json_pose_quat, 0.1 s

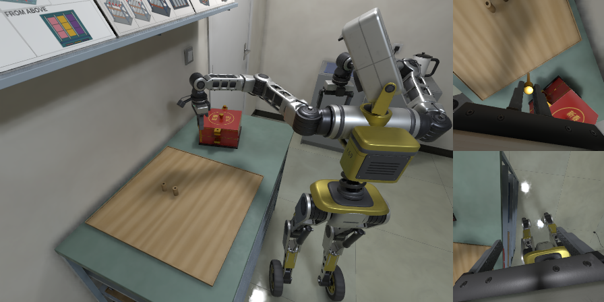R 274 52 1153, 0 0 -100, 0 -100 0, 110. L 191 645 1077, 0 1 -100, 92 40 0, 19. Base. Camera -727 479 1664, 78 4 -62, 6 -100 2
{"right": {"position": [0.274, 0.052, 1.153], "rotation": [0.001, 1.000, 0.000, 0.000], "gripper": 0.110}, "left": {"position": [0.191, 0.645, 1.077], "rotation": [0.001, -0.548, -0.837, -0.003], "gripper": 0.019}, "base": [0.000, 0.000, 0.000]}

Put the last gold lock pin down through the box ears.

{"right": {"rotation": [0.000, 1.000, 0.000, 0.000]}, "left": {"position": [0.237, 0.613, 1.077], "rotation": [-0.001, -0.548, -0.837, -0.001], "gripper": 0.014}}
